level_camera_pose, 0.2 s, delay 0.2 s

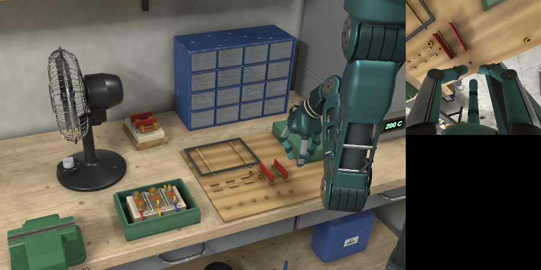R 284 717 1041, -1 100 0, 81 1 -59, 27, tips 0 -22 152, 19 11 153, -19 11 152. Base. Camera 833, 1 53 85, 100 -2 0
R571679510499600500581501441027t500500500i500500500m500500500 B500500500

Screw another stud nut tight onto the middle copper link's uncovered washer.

R598681517500600500579500439028
